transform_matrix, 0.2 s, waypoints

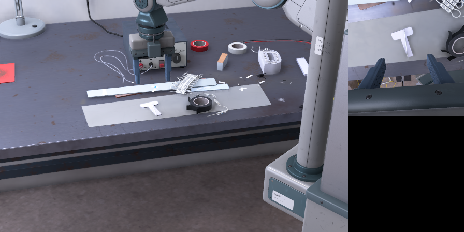R 23 700 100, 0 -1 -100, 83 -56 1, 70. Camera -927 -293 810, 62 59 -52, 69 -72 0
matrix: 0.561 0.828 -0.001 0.023 0.827 -0.561 -0.011 0.700 -0.010 0.005 -1.000 0.100; gripper: 0.070

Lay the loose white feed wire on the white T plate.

matrix: 0.561 0.828 -0.002 0.023 0.828 -0.561 -0.012 0.699 -0.011 0.006 -1.000 0.100
